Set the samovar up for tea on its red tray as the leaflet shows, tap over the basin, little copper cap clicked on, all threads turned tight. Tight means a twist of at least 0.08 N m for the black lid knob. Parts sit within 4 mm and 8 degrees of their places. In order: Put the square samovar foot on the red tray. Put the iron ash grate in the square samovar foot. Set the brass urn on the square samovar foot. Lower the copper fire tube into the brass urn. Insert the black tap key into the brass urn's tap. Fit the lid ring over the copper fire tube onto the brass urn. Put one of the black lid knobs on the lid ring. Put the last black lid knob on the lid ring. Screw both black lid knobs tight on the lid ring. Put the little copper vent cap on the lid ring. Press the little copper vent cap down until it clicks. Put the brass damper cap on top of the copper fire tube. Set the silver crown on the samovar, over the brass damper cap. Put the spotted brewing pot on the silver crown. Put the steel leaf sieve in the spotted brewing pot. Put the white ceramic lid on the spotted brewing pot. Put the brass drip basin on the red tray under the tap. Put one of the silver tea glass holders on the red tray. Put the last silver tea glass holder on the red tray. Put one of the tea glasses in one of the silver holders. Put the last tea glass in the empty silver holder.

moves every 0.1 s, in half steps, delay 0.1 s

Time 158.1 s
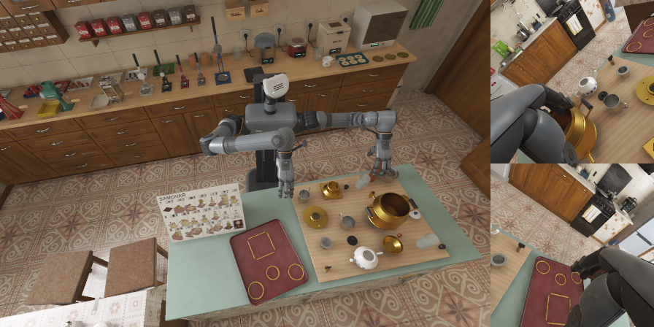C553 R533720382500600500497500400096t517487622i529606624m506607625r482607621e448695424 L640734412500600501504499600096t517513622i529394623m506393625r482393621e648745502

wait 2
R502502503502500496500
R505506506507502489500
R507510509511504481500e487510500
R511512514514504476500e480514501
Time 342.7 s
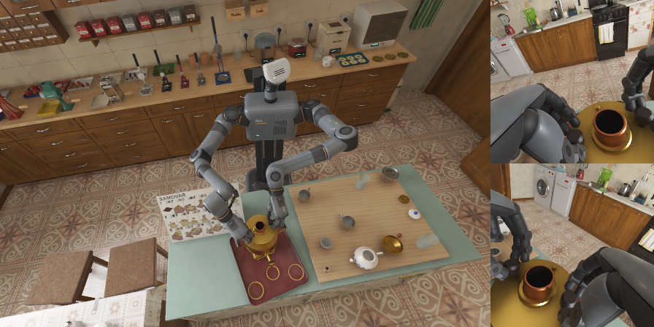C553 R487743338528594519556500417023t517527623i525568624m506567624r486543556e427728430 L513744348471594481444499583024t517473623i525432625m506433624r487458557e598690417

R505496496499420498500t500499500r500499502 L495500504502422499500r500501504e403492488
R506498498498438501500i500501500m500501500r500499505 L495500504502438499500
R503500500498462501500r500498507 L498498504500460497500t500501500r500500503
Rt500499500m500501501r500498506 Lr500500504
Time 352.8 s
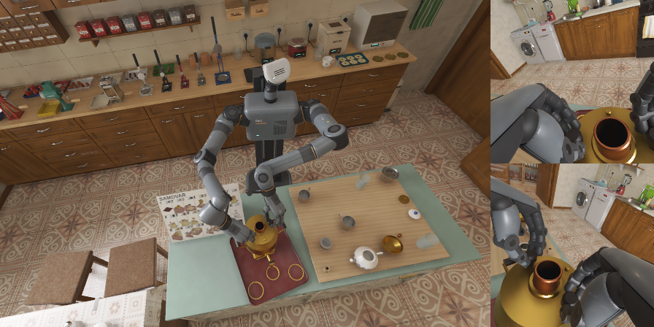C553 R487743338525594523568500427016t517531623i525565624m506563624r487540563e433724426 L512744348475594477432500573016t517469623i525437624m506435624r487460562e589685416

R501504507499602498500t502519494i499489497m500491497r500500497e467546539 L505502496500602500500t501485495i499508498m500508497r500500497
R501502504499596498500t502516495i499491498m500493498 L505502496500596500500t501486496m500508497
R501502504500588497500t502515496r500501497 L503502495501590502500t500487496i499507498r500499498
R501504502499578498500t502513496i499492498m500494498 L503502495501578502500t500488497m500507498r500499498
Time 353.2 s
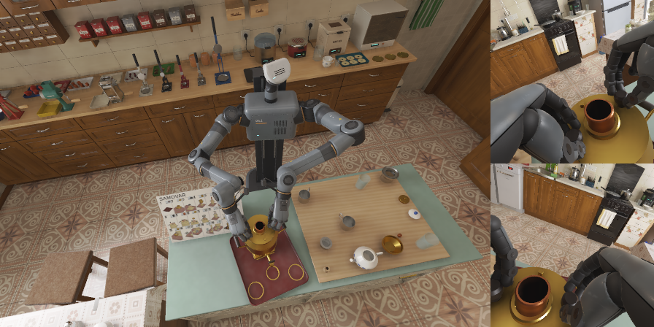C553 R487743339534594500501499400017t517531623i525565624m506563624r487540559e424733434 L512744349466594500499499600017t518469623i525436624m506435624r487460559e606687421

R501502502500560500500t502512497i499493498m500495498 L502502496498560501500t500489497
R500502500501534502500t501511497i500494498m500496498r500501499 L502502496498532501500i500506498r500499499
Rt501510497 Lt500490497m500506498e497496500
Rm500497499r500501499 L502502499501502502500r500499499
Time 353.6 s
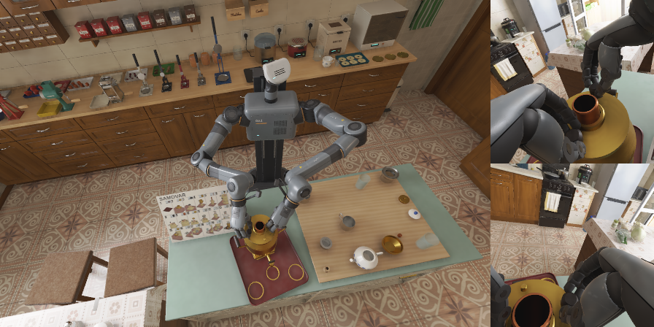C553 R487743339531594485460499409017t517530623i525565625m506563624r487541557e427735433 L513744349468594514541500591017t518469623i525436624m506435624r487459557e608689421

hold
Rt501514496i499493498m500496498
Rt501510498i500495499m500496499 L500500500502498499500t500492498i500504499m500505498
R499500498500496500500t500503500i500498500m500499500 L500498500502494499500t500498500i500501500m500501500
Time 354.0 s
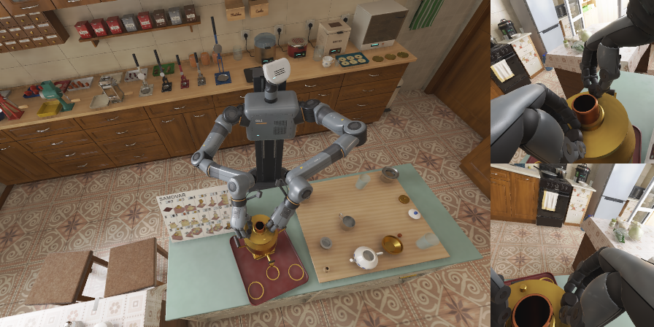C553 R487743339531594485458499409017t517530623i525565624m506563624r486543556e427735433 L513744348468594515543500590017t518469623i525436624m506435624r486458556e608688421

R499498498500486500500t500499500i500501500m500501500 L500498500500486500500t500501500i500499500m500499500
R499498498500466500500t500499500i500502500m500502500 L501498502500466500500t500501500i500499500m500499500
R499500498500442500500t500498500i500502500m500503500 L500498503502442499500t500502500i500498500m500498500e498492501
R498500497500420500500 L498500504502420499500i500498500e487510490
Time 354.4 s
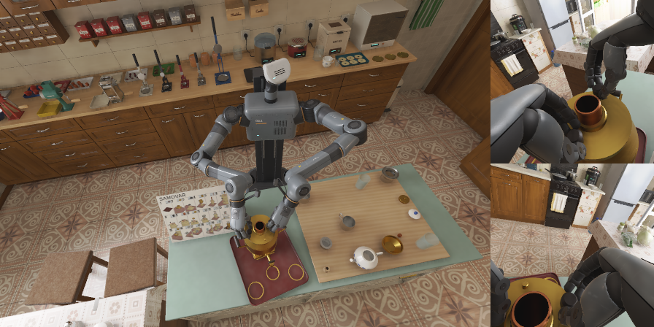C553 R487743339532594489470499405020t517528623i525566625m506564624r486543556e426734433 L513744348467594511531499595021t517471624i525434625m506434625r486458556e608687422

R498498494500404500500i500501500 L497500505500404500500
R499496493499396498500 L495500504498396501500
R502498493500396497500 L494500502500394500500t500501500r500501501e409490473
R503498495500402500500 L494500502502400499500r500501504
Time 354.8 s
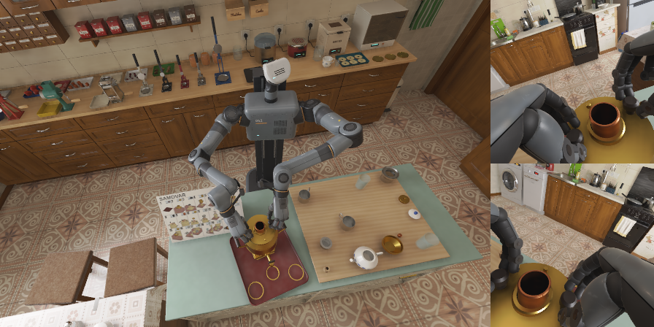C553 R487743338531594512536500407024t517527624i525568625m506566624r486543556e426729432 L513744349467594488464499593023t517472624i525433625m506432625r486458556e601688418

R505498496498410501500 L495500504500410497500t500501500r500501505
R506498498499426498500 L497500505502426499500r500501504e408496491
R504498499500444500500 L498500504502444499500t500501500r500501504
R501498502498468501500m500501500r500499504 L498500504502468499500r500501504
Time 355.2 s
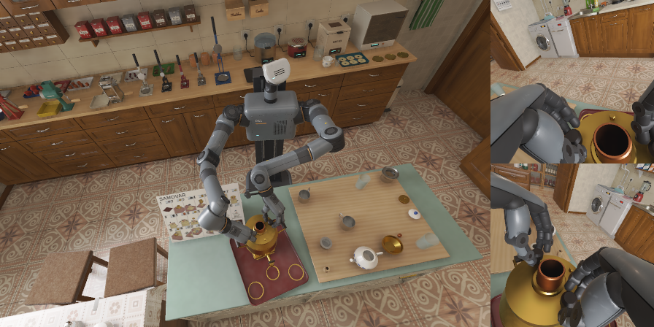C553 R487743338519594528583500444024t517527624i525568625m506566624r486543556e442718420 L512744348480594472418500557024t517473624i525432625m506432625r487459560e580687415

Rt500499500m500502500r500497506 Lr500500504
Rr500498508 Lr500500503
Lr500500502
Rr500500504
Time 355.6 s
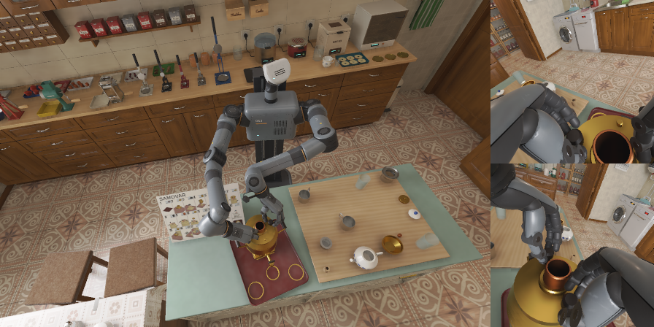C553 R487743338514594531592499462025t517526623i525568625m506568624r487540562e450713417 L512744348487594469408500539025t517474624i525432625m506432625r487460565e575687414

Rr500500503
R500502500t500505500i500495500m500496500 Lt500498500i500502500m500502500
L500500500t500491498i500504499m500505498r500500499
R500502500t500502500i500498500m500498500 L499502498t500498500i500502500m500503500r500500501
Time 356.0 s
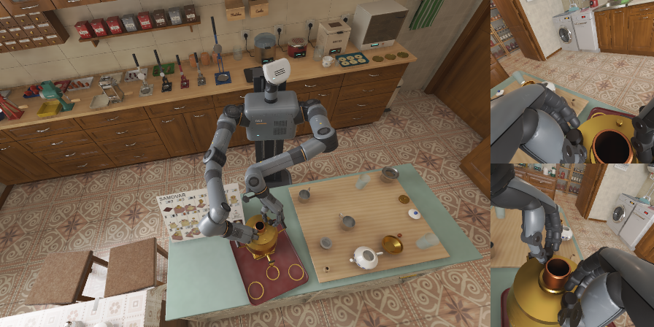C553 R487743338514594531592499461024t517527624i525567625m506567624r487540566e450713417 L512744348487594469408500539025t517474624i525433625m506432625r487460566e575687414

R500502500t501505498i500497499m500499499r500500499 Lt500495499i500503500m500503499r500500501
R500504500500514500500t501512496i500494498m500496498r500500497 L502502499500512500500t502484495i499508498m500508497r500500498e512488503
R497504500500536500500t502516495i499492497m500494497 L502502499500536500500t503473490i499513496m500513495
R496502501500558500500t502520494i499490497m500493497r500500497 L503502500498560501500r500500497
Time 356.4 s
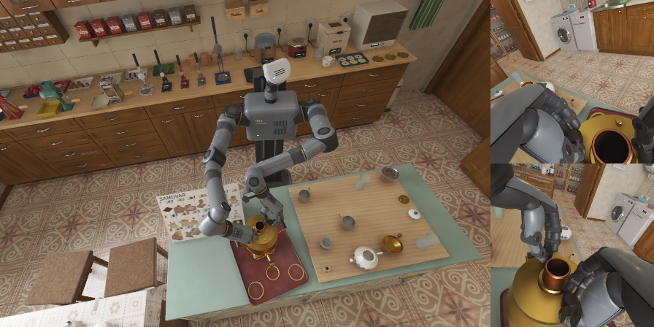C553 R487743338515594530591499458019t517530623i525565625m506564624r487540566e447715418 L512744348486594470409500542018t517470623i525436624m506435624r487460566e576686415

R495502504500578500500t503522492i499488496m500491496r500500497 L504500499498578501500t502478492r500500497
R497502505500592500500t503523492i499486496m500490497r500500497 L506500498500590500500t502480493i499510497r500500497e600500520
R499502506502602499500r500500497e434546558 L507502497500600500500m500511496r500500497
R499502506500602497500t503521493m500491497r500500497e467550542 L506502495500604500500t501483495i499508498m500509497r500500497
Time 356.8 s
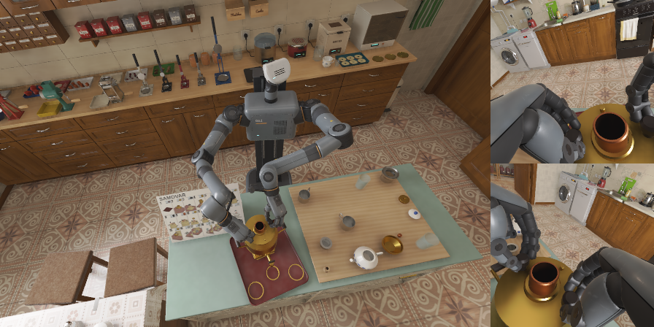C553 R487744338528594518556500417016t517532623i525565624m506564623r487540562e429727429 L512744348472594482445500583016t517469623i525437624m506436624r487460562e593685417

R501502504499596498500t502519493i499487496m500492497 L505502496501598502500t500485495i499507498
R501502504500590500500t502517495i499490497m500493498r500501498 L503502495500590503500t500486496m500508497r500499497
R500502503500580500500t502515495i499491497m500494498r500501498 L503502495500578503500t500487496i500507498
R501502502500564500500t502514496m500495498 L502500496498562501500t500488497i500506498m500507498e502504499
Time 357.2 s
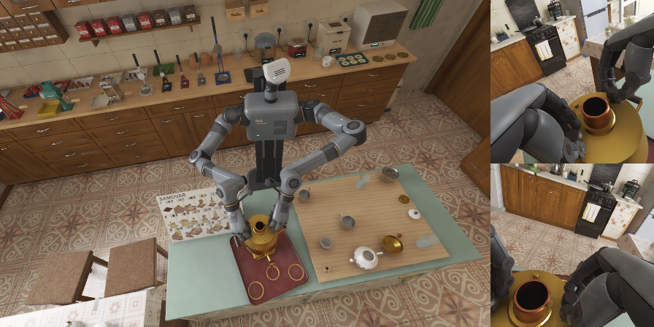C553 R487744339534594495487500401016t517531623i525565625m506563624r487540559e425735434 L513745349466594506514499599017t518469623i525436624m506435624r487459559e607688421

R500502500500536500500t502513496m500496498r500501499 L502500496500536500500r500499499
R499500498500512500500i499492498m500496499
Rr500501499 L500500500
Rt502515496r500501499 Lt499489496r500499499
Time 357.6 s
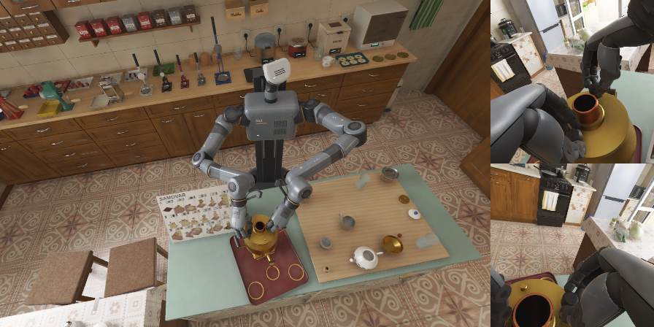C553 R488744339531594485458499409017t517530623i525565624m506563623r487542557e428736433 L513744348469594515543500590017t518469623i525436624m506435624r487458557e608688421

Rt501511497i499493498 Lt499492498i500505499m500505499
R499500498500496500500t500504499i500498499m500499499r500500501 L500500500500496500500t500497499i500502499m500502499
R499498498500488500500t500499500i500501500m500501500r500499501 L501498502500490500500t500501500i500499500m500499500r500501501
R499498498500470500500t500499500i500502500m500502500 L501498502500472500500t500501500i500499500
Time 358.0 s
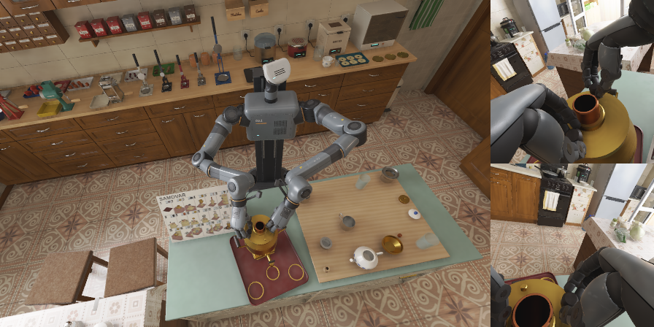C553 R488743339531594486460499409018t516529623i525565624m506563624r486542557e428736433 L513744348468594514540500591018t518470623i525435624m506435624r486457556e608688421

R498498497500452500500t500498500i500502500m500502500 L500498503502452499500t500502500i500498500m500498500
R498498497500432500500m500502500 L498498504500432500500i500498500m500498500
R498498497500422500500 L498498504498420501500
R500496497497426500500 L498500504500426503500t500501500i500499500e464490487
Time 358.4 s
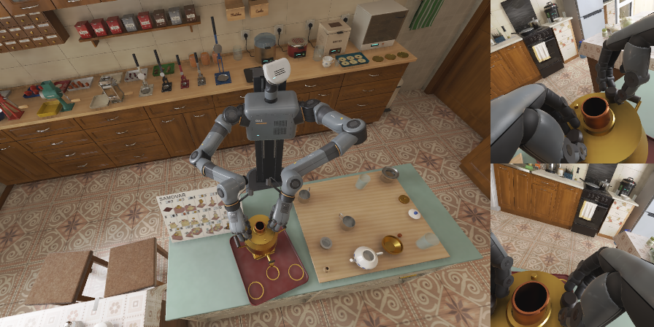C553 R487743339534594497492500400023t517527623i525567625m506566624r487542557e425734434 L513744348466594504509499600022t518472623i525433624m506433625r487458557e607686422

R500496497499440498500t500499500m500501500r500499502 L497498502501442502500
R500498497499466498500r500499505 L498500501500466500500i500501500
Rr500499505 Lt500501500i500501500r500501503
Rm500501501r500500505 Lt499501500i500499500r500501505
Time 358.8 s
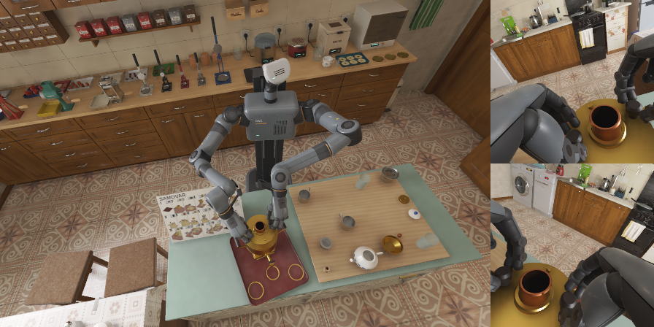C553 R487743338533594511534499406024t516527623i525568625m506567624r487541560e426731432 L513744348467594488466500594024t518473623i525433624m506432625r487458557e601684419

Rr500500504 Lt499502500i500499500r500501505
Rt500499500r500500503 Lr500501506
Rr500500502
Rt500504500i500496500m500495500r500500502 Lt499496500i500504500m500505500r500500504
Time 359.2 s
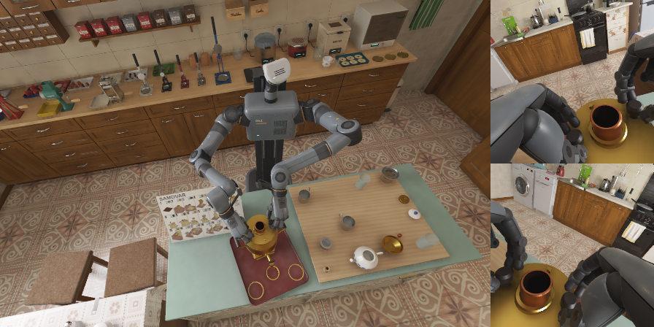C553 R487743338533594511534499406025t516526623i525567625m506568625r487541565e426731432 L513744348467594488466500594025t517474623i525432624m506432625r487460563e600684419

R501500502t501508498i500496499m500496498r500500501 L498500501
R500502503t500501500i500499500m500498500 Lt500496500i500504500
Rt501502500i500498500m500498500 L500502500t501496499m500502499
R500502503500512500500t502512497i499492498m500493498r500500498 L500502500500512500500t502485496i500506498m500507497r500500497
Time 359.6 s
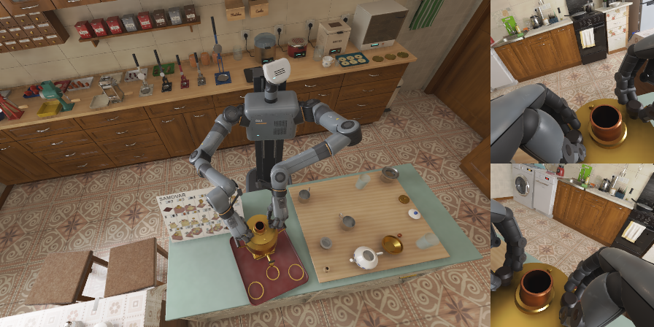C553 R487743339533594511534499406020t516529623i525566625m506565624r487540566e426731432 L513744348467594488466500594020t517472624i525436625m506435625r487460567e600684419

R500504503500534500500t503525492i499486496m500488495r500500497 L502504499500534500500t503477492i499510497m500511495
R500504503501558502500t503528489i499485495m500487494 L503502498500558500500t502479493i499509497r500500497e533504512
R502504503503578500500t503525491m500488495r500500497 L503504498502578499500t500482494r500500497
R502504503500584500500t504522492i499487496m500489496r500500497 L502502496500582500500t500482494i499510497r500500497e519496511
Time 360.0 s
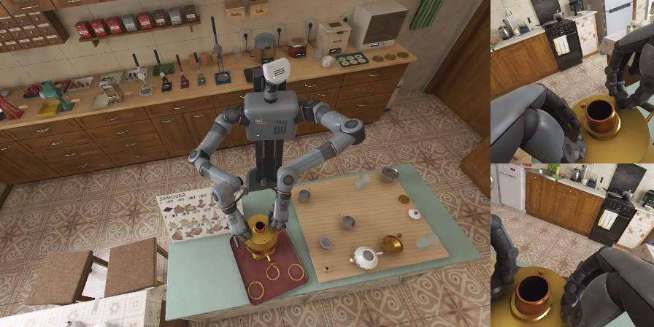C553 R487743339534594501504499400016t515531623i525564624m506562624r487541564e424733434 L513744348466594499497500600016t519469623i525436624m506436624r487460564e605685421

R501504502500574500500t505519494i499489497m500490497 L500502497501574502500t499483495i499510497m500509497r500500497
R500504500500552500500t506517495i499491498m500492497r500500497 L500500497501552502500t498484495i499509497r500500497
R499504498500524500500t506514496i499493498m500493497 L497500500498524501500
Rt507511497i500495498m500494497r500501497 L497500502500508500500t495485495m500506498r500499497
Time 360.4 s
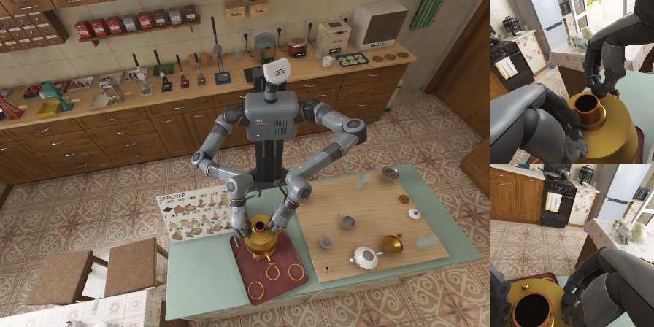C553 R488743339531594485459499409016t513530623i525563625m506563625r487541560e427735433 L513745348468594514541500591016t521469623i525435624m506437623r487460560e607686422

Rt508509498i500497499m500496498 Lt494486496i499509498
Rt507508499r500501498 Lt495487496m500505499
Rt507510498r500501499 Lt498488496i499509498r500499499
Rt503505499i500498499m500498499 L497500502501498502500t500494498i500504498m500503499
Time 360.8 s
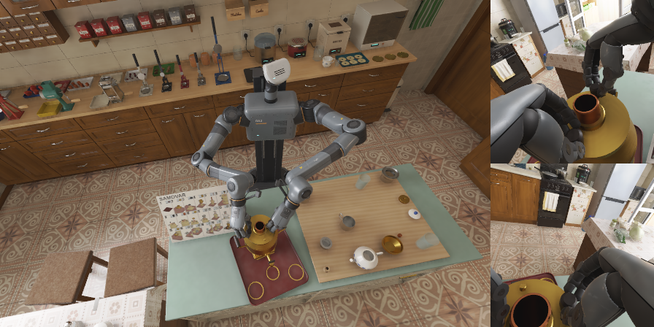C553 R487743339531594485458499409017t514529623i525564624m506562624r487542557e427735433 L513744348469594515543500591017t516469623i525435625m506437624r487459558e607686422

R503502498501496502500t499500500i500499500m500500501r500500501 L497498502501494502500t501500500i500500499m500500499r500500501
R503500498501482502500t499499500i500501500m500501500r500499501 L498498504502482499500t501501500i500499500m500499500r500501501
R500500497500462500500t500499500i500501500m500502500 L498498504502462499500t501501500i500498500m500498500
R499500498500442500500t500498500i500502500m500503500 L498498504500442500500t501501500i500497500m500497500
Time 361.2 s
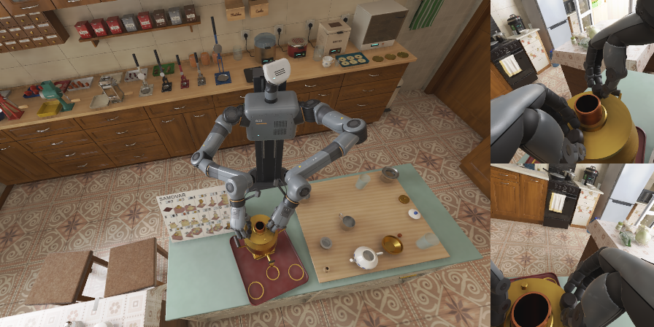C553 R488743339532594488468499405020t513528623i525565625m506564625r487542558e427735433 L513744348467594512533499594020t516472623i525434624m506436624r487459558e607685422

R496500498500424500500m500502500 L497498505500424500500i500498500e479480496
R498498497499422498500 L497498505500422500500
R499496496499434498500 L497500502500432500500
R500498497500454500500 L498502501500454500500e464492490
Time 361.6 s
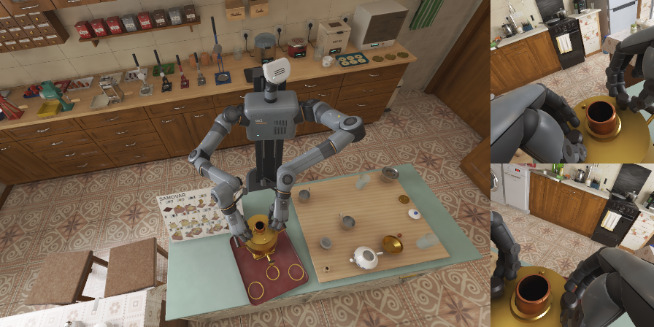C553 R487743339534594506520499402023t513527623i525567625m506566624r487541558e424732434 L513744348466594494481499598024t517473623i525432624m506433624r487459558e603681421

R502496499500478500500 L500500500499478498500i500501500
Rt501500500m500502500r500499503
Rt502499500i500501500r500499505
R500500500t503499500r500499506
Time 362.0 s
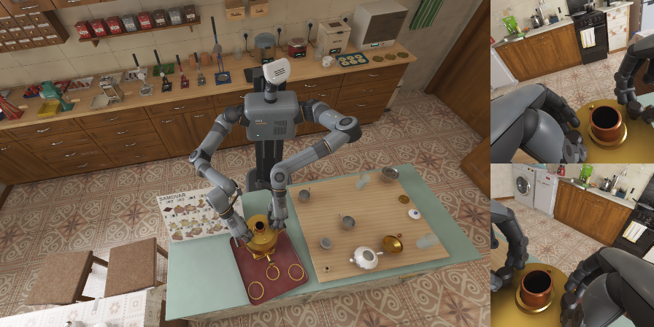C553 R487743339532594511535499406024t514527623i525567625m506567624r487541560e426731432 L512744348468594488466500594023t517473623i525432624m506433624r487459558e598680420

Rt503500500i500499500m500499500r500500506 L500502500t500497500i500504500m500503501r500501509
R500504500t502510499i500495499m500495499r500500503
Rt501501500i500498500m500498500r500500502 L501504502t499500500i500499500m500499501r500500507
R500502500m500497500r500500501 Lt501489497i500503499m500503498r500499501
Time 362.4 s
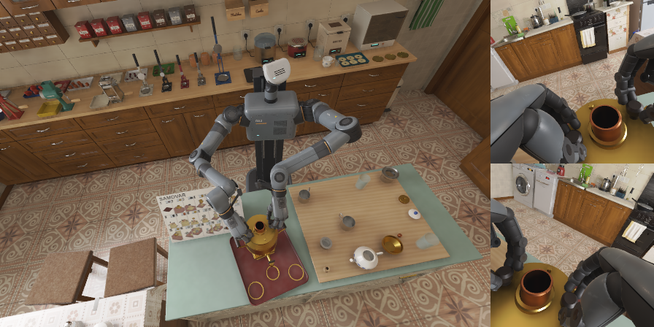C553 R487743339532594511534499406020t517529623i525566624m506565624r487540566e426731432 L513744348468594488466500594020t517472624i525435625m506435625r487460566e598680420

R500502500500512500500t501510497i500494498m500495498r500500499 L500504500500512500500t502479493i499508497m500508496r500500497
R500504503500536500500t502524492i499488496m500489495r500500497 L502502499500534500500t502481494
R501504504500558500500t503527491i499487496m500488495 L503500498501558502500i499510497m500508497r500500497
R501502504500576500500t504526491r500500497 L502502499501578502500t501483494m500509497r500500497e537504514
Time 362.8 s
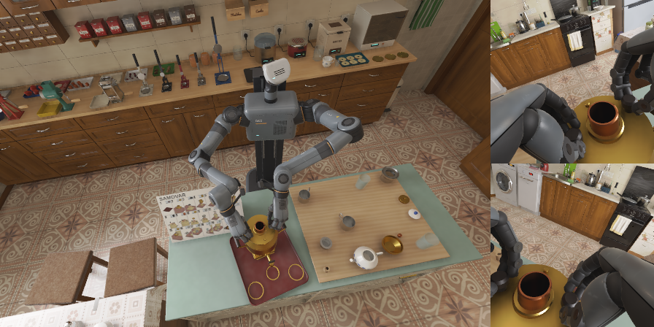C553 R487744339534594505517499402017t516530622i525564624m506564624r487540564e424732434 L513745348467594494483500598016t519468623i525435624m506435623r487460564e601681421

R501502504500580500500t506527490i499487496m500487495r500500497 L500500497500582500500t499480493i499512497m500510497r500500497e519494511
R500502503500572500500t508525491i499489496m500488495 L500500497498572501500t498477492i499514496m500510497r500500497
R497502500500554500500t510522492i499492497m500489495r500500497 L497500500500554503500t496478492r500500497
R498504497500530500500t512519494i499494498m500490496 L497500502501528502500t495481493m500509497
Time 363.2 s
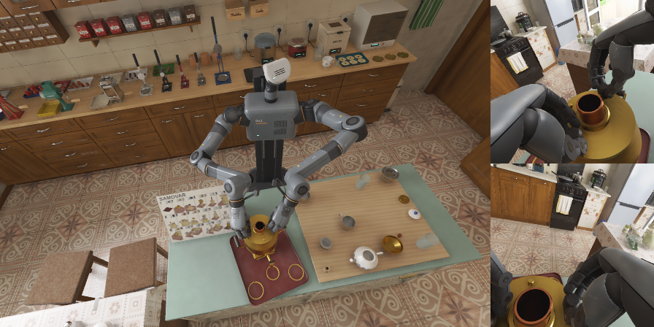C553 R487743339532594487465499406015t510531622i525562624m506563624r487540561e425734434 L513745348468594512535500594015t522467623i525434625m506436623r487460560e606682422

Rt511517495i499494498m500495498r500501497 Lt494484494i499512496m500507498r500499498
Rt512515496i500495499m500496499 L497498505500504500500t493486495i499511497m500506498r500499498
Rt511514497m500497499r500501498 Lt492488495i499510497
Rt510513496m500498499r500501499 Lt492489496i499509498m500506499r500499499
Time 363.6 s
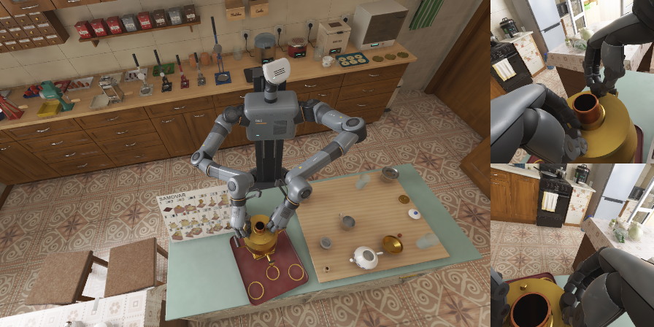C553 R487743339531594484458499409016t514530623i525564624m506561623r487541558e427735433 L513745348469594514542500591015t521467623i525436624m506435623r487459558e606684422

Rt509512497r500501499 Li500507498
R503502498502498499500t505507499i500496499m500499500 L500498503501500502500t496494498i500504499m500504499
R503500498502496499500t500501500i500499500m500500501r500499500 L498498504501496502500t500499500i500500499m500501500r500501500
R500498497500484500500t499499500i500501500m500501500r500499501 L498496504500486500500t501500500i500498500m500500499e495482504
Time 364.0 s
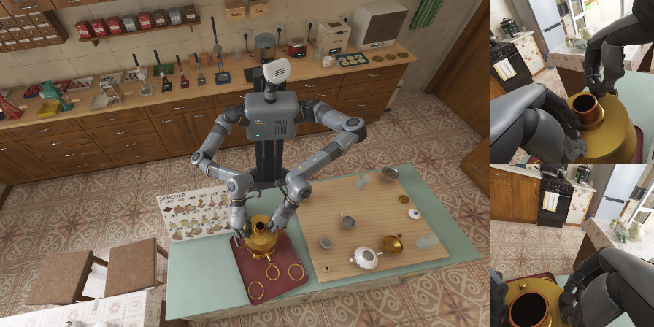C553 R487743339531594485459499409016t515530623i525565625m506561623r487542557e427735433 L513745348469594514541500591016t520468623i525437624m506434624r487458557e606684422

R500498497500464500500t500499500i500502500m500502500 L498496504502466499500t501501500i500498500m500499500
R500500497500444500500t500498500i500502500m500503500 L499498506503444500500t500501499i500497500m500499499e494488502
R500498497500426500500 L499500506500426500500t500501500e491506495
R499498496500422500500m500502500 L500500503498422501500t500501500i500499500m500499500
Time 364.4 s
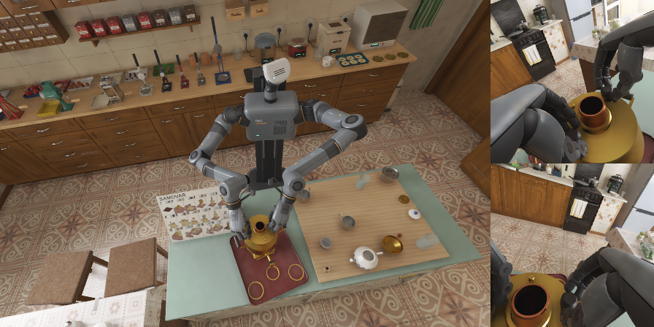C553 R487744339534594496490500401021t514528623i525567625m506563623r487541558e424734434 L513744349466594505510499599020t521469623i525433624m506432624r487459557e605680423

R499496496499432498500 L497498502498432501500
R500498497499452498500 L497498502500450500500
R500498500498476501500 L498500501500476500500i500501500m500502500
Lm500503500
